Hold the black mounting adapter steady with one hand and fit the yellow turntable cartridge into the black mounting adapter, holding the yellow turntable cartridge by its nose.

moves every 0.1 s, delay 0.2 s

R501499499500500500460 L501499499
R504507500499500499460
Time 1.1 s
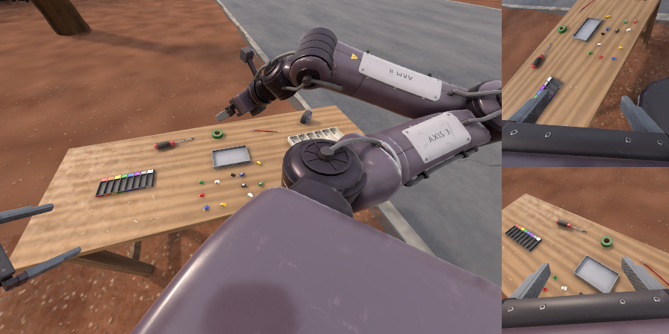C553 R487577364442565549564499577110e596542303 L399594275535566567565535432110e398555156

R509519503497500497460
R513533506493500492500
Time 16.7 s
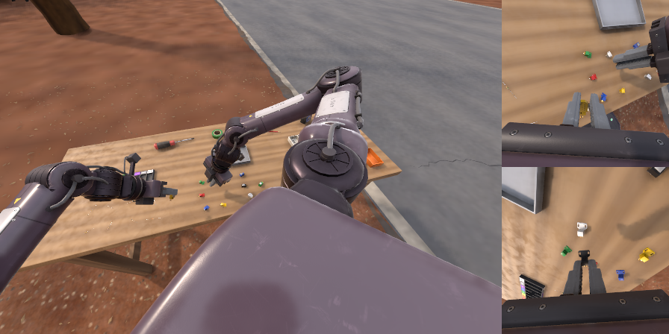C553 R459647336456590502564533431009e558553344 L433632319537584539593466486014e408568218

R483501483516473508500e488501506 L502500512505498487500
R483501483517473508500 L502501513505498487500
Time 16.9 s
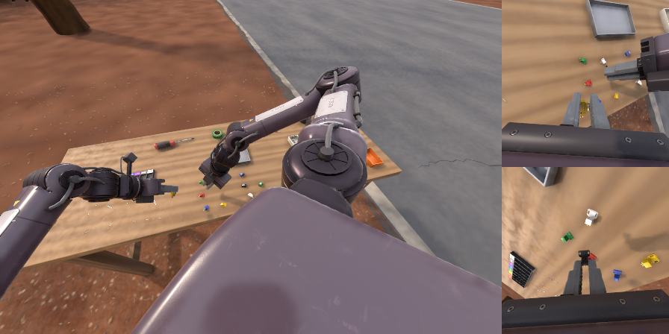C553 R455648333450587501575544451009e557553344 L433632322544579543589458486014e409570218

R482500484518473508500 L503503515505499488500
R482502483518475508500 L503507516504499488500
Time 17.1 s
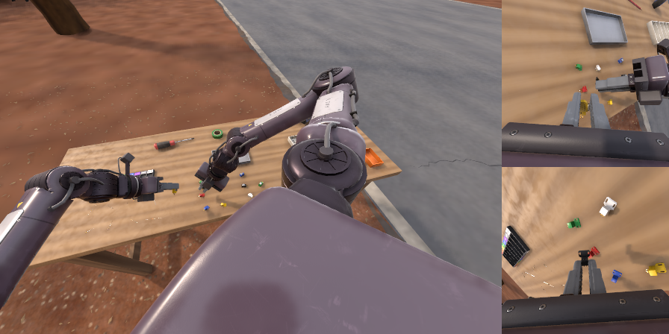C553 R452648329445584500580553473009e555553345 L434632325551573546585449485014e410572219

R480502484517477508500 L503511516503499489500
R479501485514482506500 L504516513503499492500
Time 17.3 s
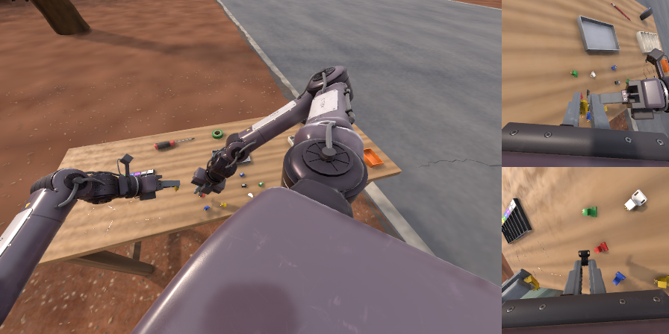C553 R448649326440580500580560498009e552554346 L434633328558565549580442484014e413573222

R480500487510488504500 L504518509502499495500e528500525
R485498493505494502500 L503516497e509505506
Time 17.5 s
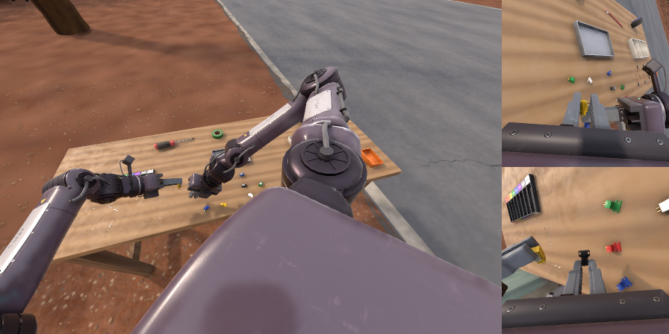C553 R443649322436577499575563520009e548555347 L435636332563559551574435483014e419573229

R492497500 L502512488e491509488
R496497501 L502507488
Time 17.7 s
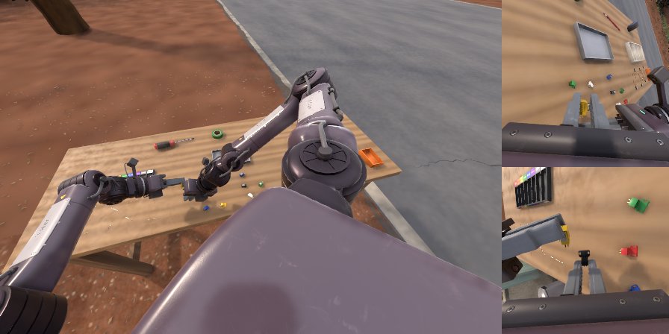C553 R438649320433575498570563532009e543556348 L436640335565555552571432482014e425573234

L503501493501500499500
hold
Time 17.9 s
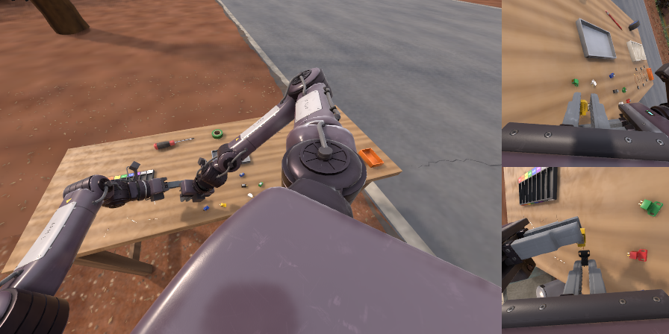C553 R436649320433574498570563534009e541556349 L436643333565555552571432483014e423575231

L502499498500500500500
hold
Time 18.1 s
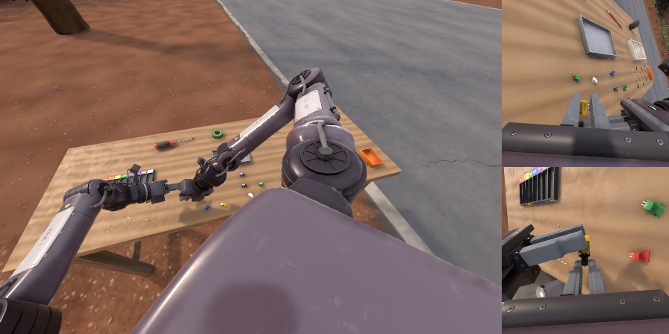C553 R436649320433574498570563534009e541556349 L436643332565554552571432482014e422576230

hold
L501498496
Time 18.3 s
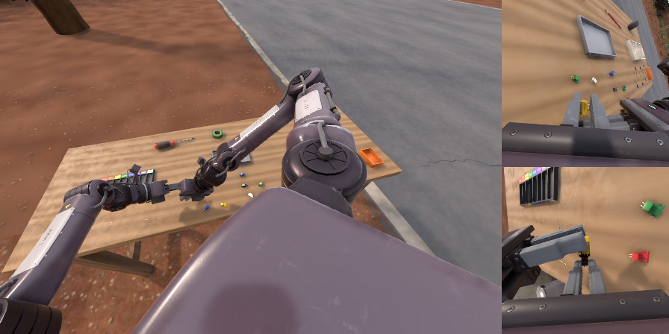C553 R436649320433574498570563534009e541556349 L436643332566554552571432482014e422576230

L501498496
hold
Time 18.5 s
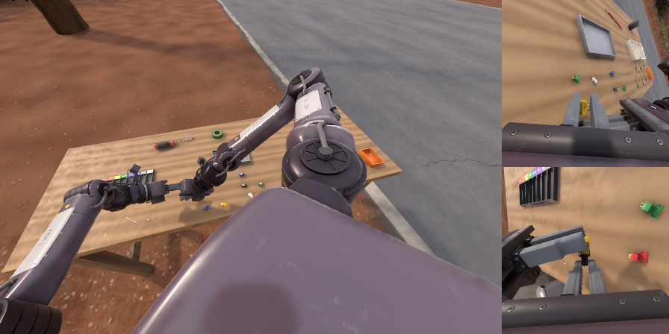C553 R436649320433574498570563534009e541556349 L436644332566554552571432482014e421576230

hold
L500499496
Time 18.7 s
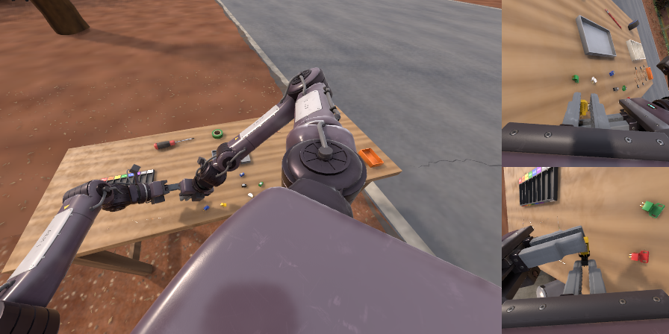C553 R436649320433574498570563534009e541556349 L436643332566554552571432482014e421576229

hold
L500500495
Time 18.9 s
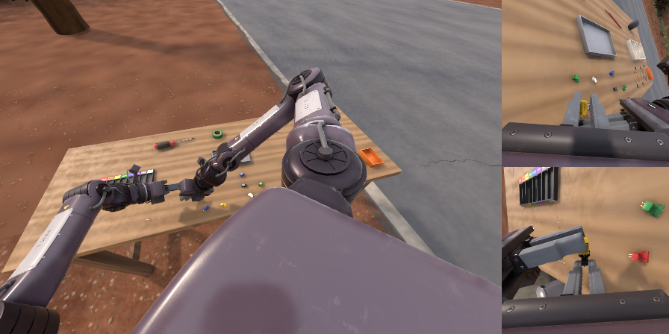C553 R436649320433574498570563534009e541556349 L436643332566554552571432482014e421576229

L501500496
L501500497
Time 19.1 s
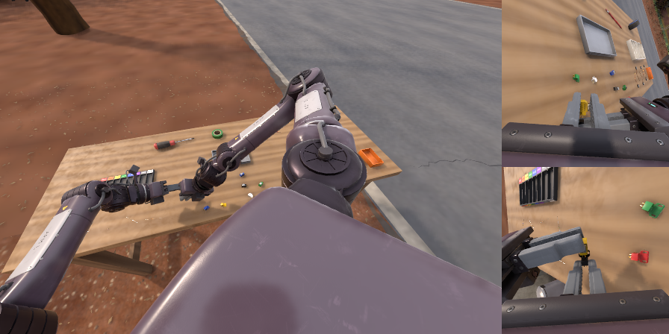C553 R436649320433574498570563534009e541556349 L436643331566554552571432482014e420576229

hold
L501499497
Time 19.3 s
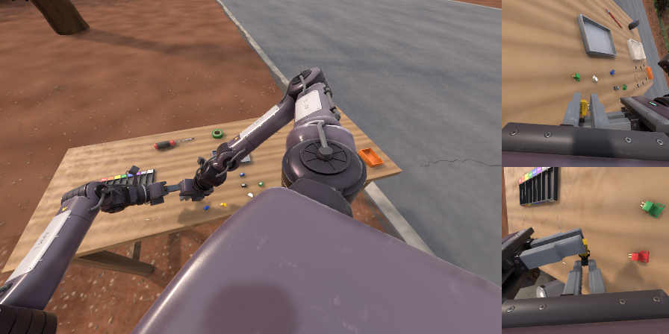C553 R436649320433574498570563534009e541556349 L436644331566554552571432482014e420576228

hold
hold
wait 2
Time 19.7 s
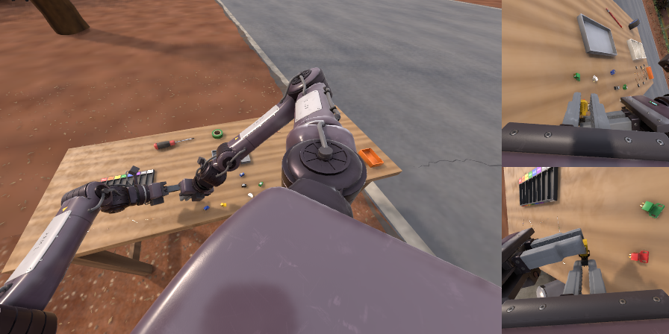C553 R436649320433574498570563534009e541556349 L435644331565554552571432482014e420576228

L501499497
L501500496
L502500495
L502500494
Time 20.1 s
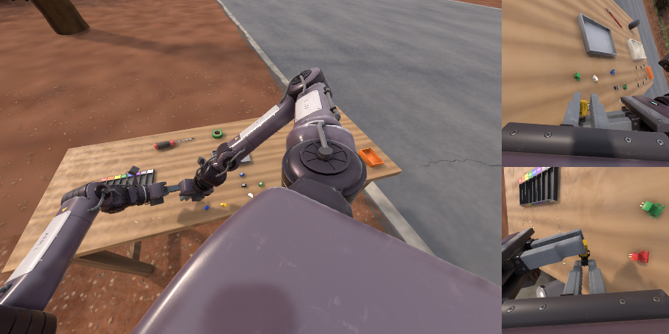C553 R436649320433574498570563534009e541556349 L435644331566554552571432482014e420576228

R500499499 L502500494
L502500493
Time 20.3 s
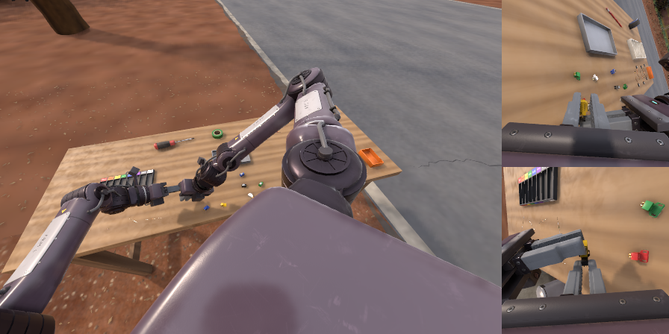C553 R436649320433575498570563534009e541556349 L436644330565554553571432482014e420577227

L502501493
hold
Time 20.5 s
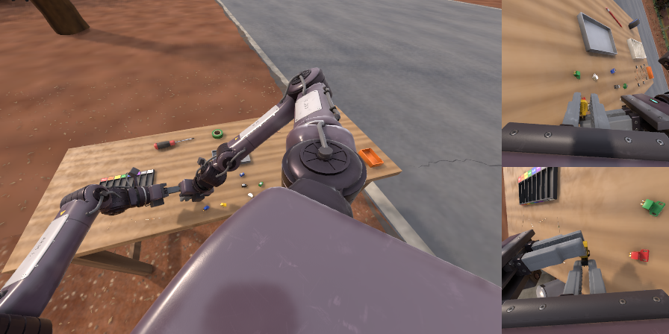C553 R436649320433575498570563534009e541556349 L436645330565554553571432482014e419578226

L501500495499501500500
hold
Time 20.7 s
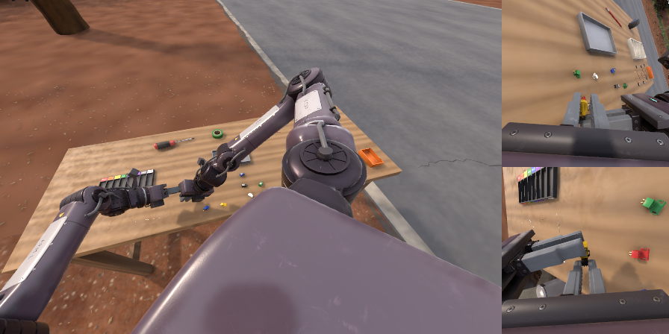C553 R436649319434575497570563534009e541556349 L436645329565554553571432482014e418578225

hold
L502501494
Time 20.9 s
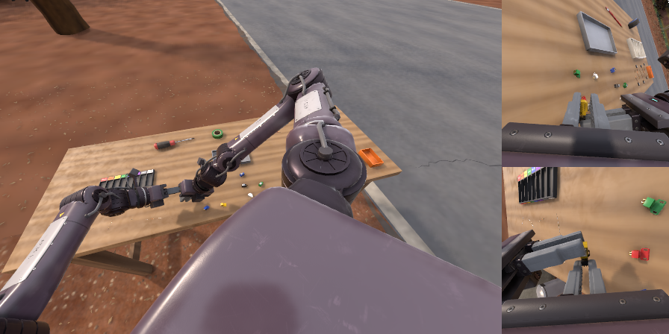C553 R436649319434575497570563534009e541556349 L436645329565554553571432482014e418578225

L502501492
L502502491
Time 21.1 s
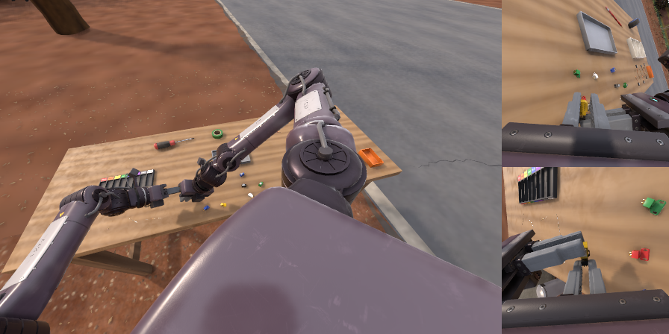C553 R436649319433575497570563534009e541556349 L436645329565554553571432482014e418578225

L502502491
hold
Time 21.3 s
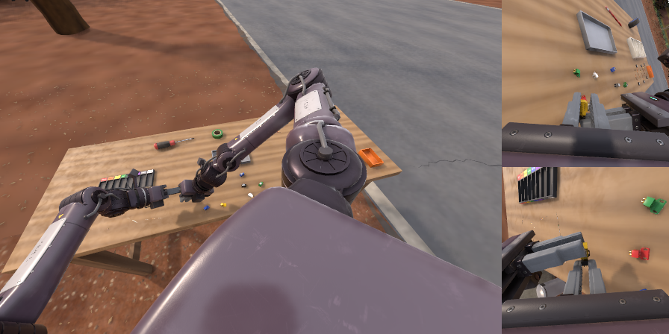C553 R436649319434575497570563534009e541556349 L436645329565554553571432482014e418578224

L501501495
L501499498
